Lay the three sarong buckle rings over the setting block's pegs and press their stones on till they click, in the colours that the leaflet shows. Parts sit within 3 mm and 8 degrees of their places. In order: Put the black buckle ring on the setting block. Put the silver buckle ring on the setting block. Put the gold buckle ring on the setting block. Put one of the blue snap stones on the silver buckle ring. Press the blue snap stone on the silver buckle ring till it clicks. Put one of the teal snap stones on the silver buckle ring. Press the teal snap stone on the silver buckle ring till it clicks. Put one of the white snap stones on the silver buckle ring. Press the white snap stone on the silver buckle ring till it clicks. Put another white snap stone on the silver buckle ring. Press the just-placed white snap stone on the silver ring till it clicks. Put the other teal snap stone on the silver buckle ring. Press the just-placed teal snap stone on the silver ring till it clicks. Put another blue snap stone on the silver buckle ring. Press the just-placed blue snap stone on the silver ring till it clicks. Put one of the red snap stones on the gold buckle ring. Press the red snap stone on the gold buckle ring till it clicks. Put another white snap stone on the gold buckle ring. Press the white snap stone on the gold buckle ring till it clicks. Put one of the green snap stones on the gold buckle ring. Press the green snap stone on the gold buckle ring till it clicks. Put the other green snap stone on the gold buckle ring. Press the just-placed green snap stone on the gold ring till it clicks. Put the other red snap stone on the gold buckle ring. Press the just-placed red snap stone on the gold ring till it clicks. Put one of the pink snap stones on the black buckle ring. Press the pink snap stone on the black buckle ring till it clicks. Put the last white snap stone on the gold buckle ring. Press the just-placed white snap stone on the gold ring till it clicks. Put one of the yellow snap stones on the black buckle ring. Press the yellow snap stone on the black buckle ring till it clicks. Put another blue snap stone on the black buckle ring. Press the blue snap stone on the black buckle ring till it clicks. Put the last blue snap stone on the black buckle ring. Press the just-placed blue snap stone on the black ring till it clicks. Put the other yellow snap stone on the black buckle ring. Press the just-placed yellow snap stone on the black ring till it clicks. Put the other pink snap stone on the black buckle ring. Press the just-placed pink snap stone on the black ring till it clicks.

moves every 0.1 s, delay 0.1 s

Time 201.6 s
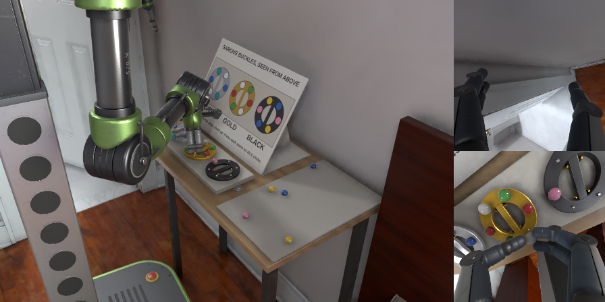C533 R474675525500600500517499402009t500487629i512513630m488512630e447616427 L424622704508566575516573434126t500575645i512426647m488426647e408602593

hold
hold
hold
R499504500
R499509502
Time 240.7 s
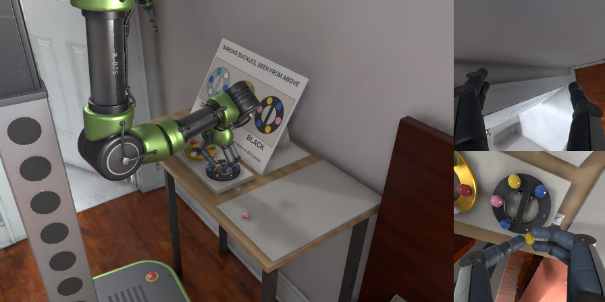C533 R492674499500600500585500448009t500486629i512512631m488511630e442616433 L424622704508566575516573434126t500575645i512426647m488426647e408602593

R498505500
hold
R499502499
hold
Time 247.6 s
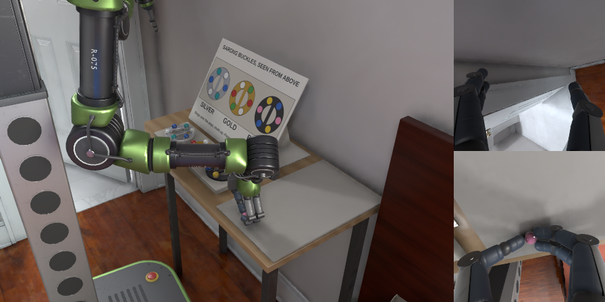C533 R510686462500600500541500409010t500486629i512513631m488513631e433615442 L424622704508566575516573434126t500575645i512426647m488426647e408602593

Rt500501500i500499500m500499500
Rt500501499i500499499m500499499
Ri500499498
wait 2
R499495499
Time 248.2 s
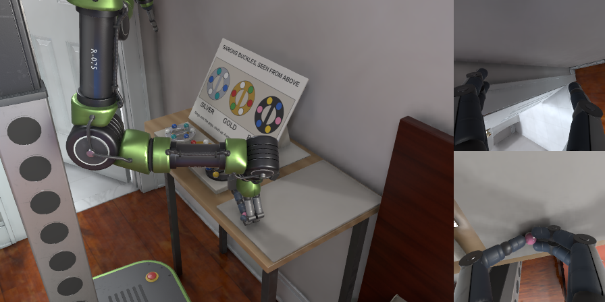C533 R510686463500600500542500409009t500486629i512512630m488512631e433615442 L424622704508566575516573434126t500575645i512426647m488426647e408602593

R499488500
R498477505501498500500
R496470514501496500500
R493470529501491500500
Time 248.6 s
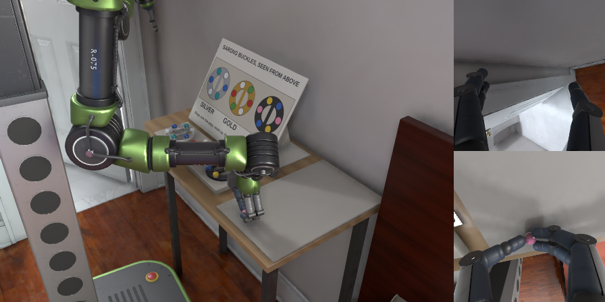C533 R510681463500600500542500409009t500486629i512512630m488512631e432615441 L424622704508566575516573434126t500575645i512426647m488426647e408602593

R489475544500487500500
R486484556500483500500
R485491561500482500500
R485497560501482500500
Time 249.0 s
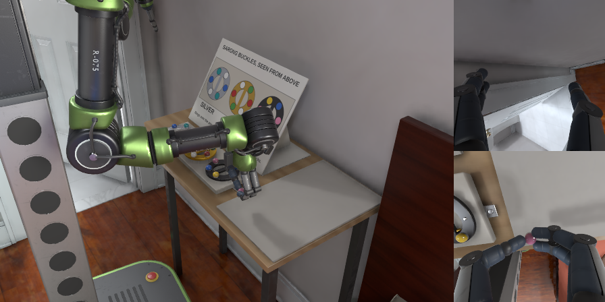C533 R507674478500600499555499417009t500486629i512512630m488512631e435615436 L424622704508566575516573434126t500575645i512426647m488426647e408602593

R487500555501484500500
R489501546501488500500
R491503536
R494505523501497501500
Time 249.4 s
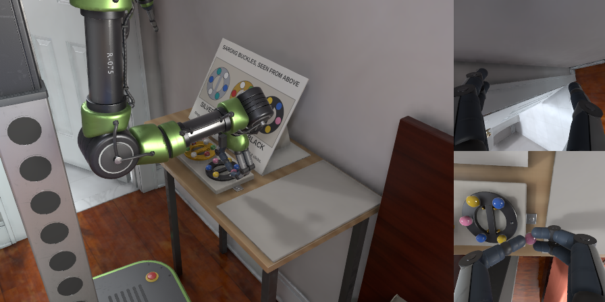C533 R503673496501600499568499427009t500486629i512512630m488512631e443616436 L424622704508566575516573434126t500575645i512426647m488426647e408602593

R497506512
R499505504
R499504500
R499503499501500500500
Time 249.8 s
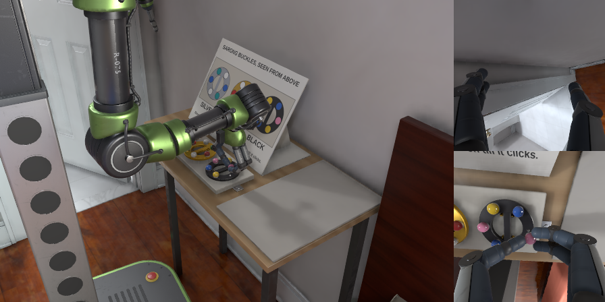C533 R501675500500600499570500428009t500486629i512512630m488512631e444617436 L424622704508566575516573434126t500575645i512426647m488426647e408602593

hold
Rt500502499i500499500m500499499
R500500499
hold
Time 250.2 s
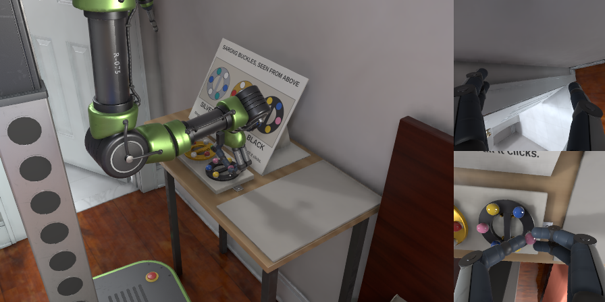C533 R501676500500600500570500428009t500486629i512512631m488512630e444617436 L424622704508566575516573434126t500575645i512426647m488426647e408602593

hold
hold
R498504499
R497508499
R496512499
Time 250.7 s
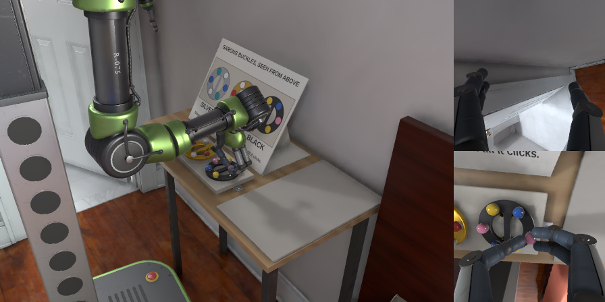C533 R501676500500600500570500428009t500486629i512512631m488512630e444617436 L424622704508566575516573434126t500575645i512426647m488426647e408602593

R498511499
R499509499
R500506500
R501504500
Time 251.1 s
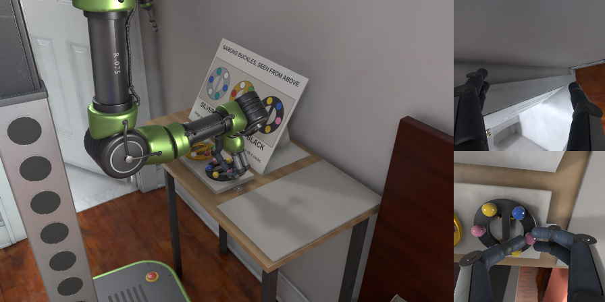C533 R501680500500600500570500428009t500486629i512512631m488512630e444617436 L424622704508566575516573434126t500575645i512426647m488426647e408602593

Ri500499500
Rt500501500i500499500m500499500
R500500499t500499500i500501500m500501500
Rt500498500i500503500m500502500
Rt500497500m500503500
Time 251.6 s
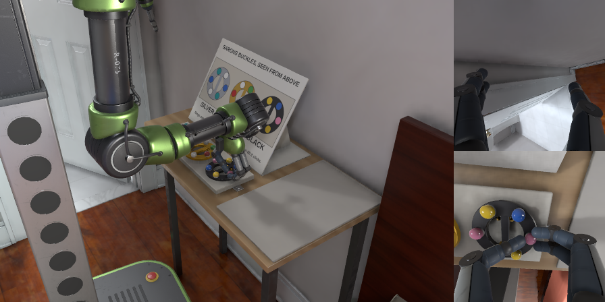C533 R501681501500600500570500428010t500486629i512512631m488513630e444617436 L424622704508566575516573434126t500575645i512426647m488426647e408602593

hold
R500499499t500499500i500502500
R500494498m500501500
R501488497
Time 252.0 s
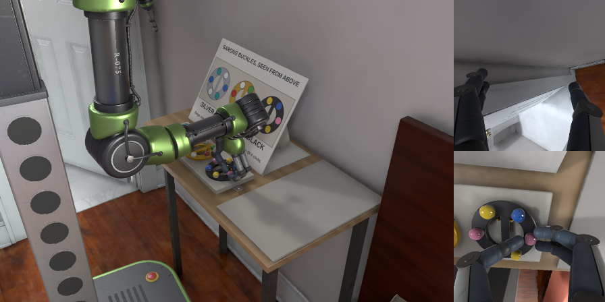C533 R501681501500600500570500428015t500483629i512515631m488515630e444617436 L424622704508566575516573434126t500575645i512426647m488426647e408602593

R504486493
R508488489
R508493489
R505499492
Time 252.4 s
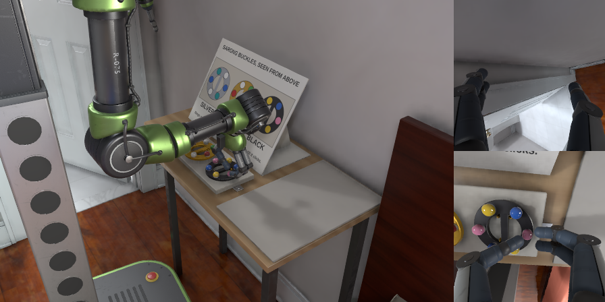C533 R503677498500600500570500428015t500483629i512516631m488516630e444617437 L424622704508566575516573434126t500575645i512426647m488426647e408602593

R502505496
R500509498
R500512499
R500514499t500499501
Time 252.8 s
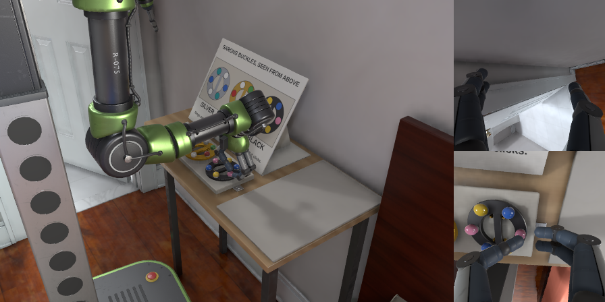C533 R504678498500600500570500428014t500484628i512516631m488516630e444617437 L424622704508566575516573434126t500575645i512426647m488426647e408602593

R500514498
Rt500496504
Rt500494506
Rt500493508
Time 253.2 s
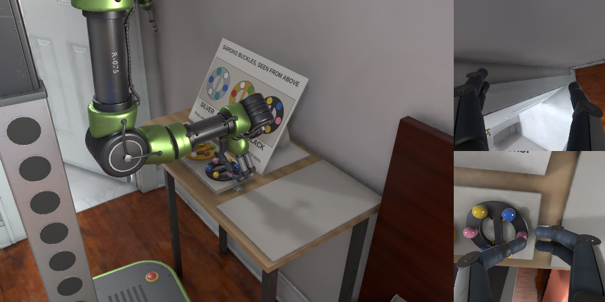C533 R503679498500600501570501428011t500488624i512516631m488516630e445617437 L424622704509566575516573434126t500575645i512426647m488426647e408602593

R500509497t500491509
Rt500490510
R500509497t500489510
R500504497t500488511
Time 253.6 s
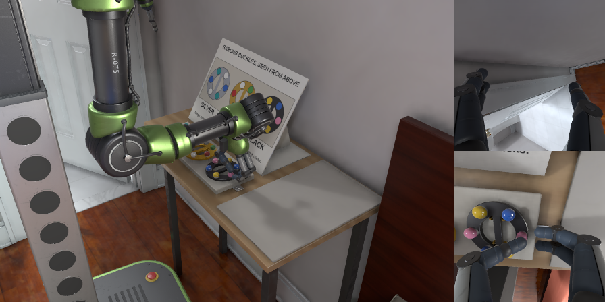C533 R504679498500600501570501428011t500487625i512516631m488516630e445617437 L424622704509566575516573434126t500575645i512426647m488426647e408602593

R499498497t500482510i500504499m500505500
R499486497t500471509i500513500m500513500
R499472498t500458511i500521507m500521507
R499456497499501499500t500463513i500525516m500524516
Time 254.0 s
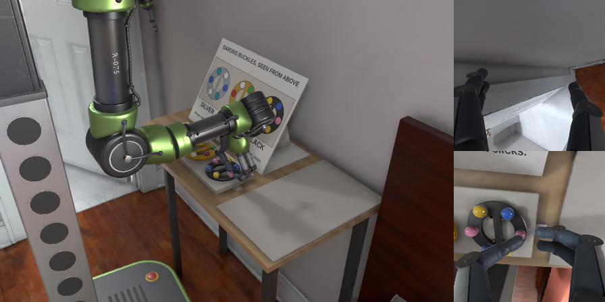C533 R504677497499600501570501428037t500469634i512523631m488523631e444617437 L424622704508566575516573434126t500575645i512426647m488426647e408602593

R500445494500503499500t500482509i500526514m500526514
R500445490500506500500t500488505i500523508m500523508
R502450486500510500500t500486502i500525503m500525503
R504462481500514500500t500483501m500519502
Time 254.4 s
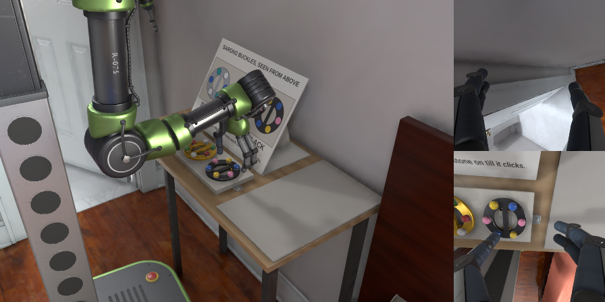C533 R504660496500600500567500425097t500440645i512554647m488554646e443617437 L424622704508566575516573434126t500575645i512426647m488426647e408602593

R505475476500517500500i500513500
R506487473500519500500i500508499m500508499
R506494473500520500500
R504498477499515500500
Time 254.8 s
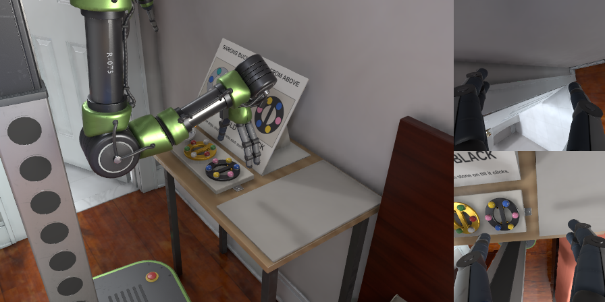C533 R506651488500600501549500413126t500425646i512573646m488572647e438616436 L424622704508566575516573434126t500575645i512426647m488426647e408602593

R503500482499509500500
R502500489500504500500
hold
R500500497
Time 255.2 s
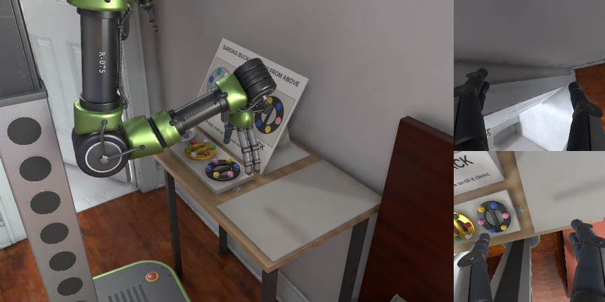C533 R507651483500600500541500409126t500425646i512574646m488574647e436615436 L424622704508566575516573434126t500575645i512426647m488426647e408602593

hold
hold
hold
R500500499
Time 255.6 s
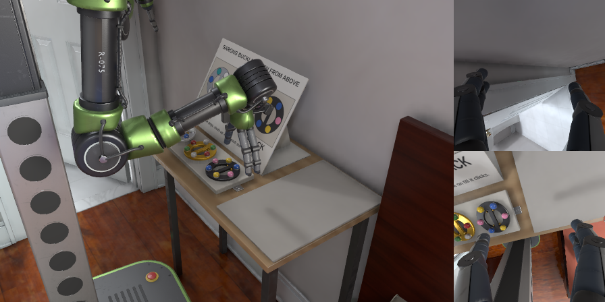C533 R507651483500600500541500409126t500425646i512574646m488574647e436615436 L424622704508566575516573434126t500575645i512426647m488426647e408602593

hold
hold
hold
hold
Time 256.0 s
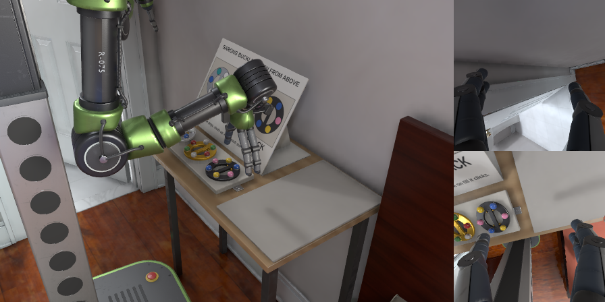C533 R507652483500600500541500409126t500425646i512574646m488574647e436615436 L424622704508566575516573434126t500575645i512426647m488426647e408602593

hold
hold
hold
hold
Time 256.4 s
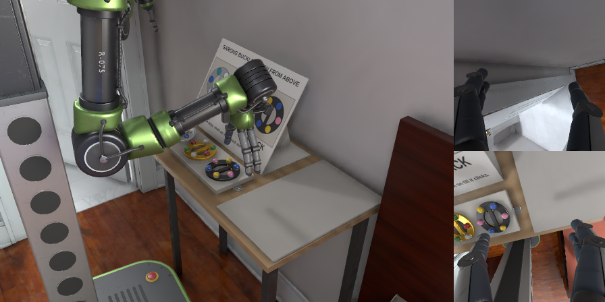C533 R507652483500600500541500409126t500425646i512574646m488574647e436615436 L424622704508566575516573434126t500575645i512426647m488426647e408602593

done
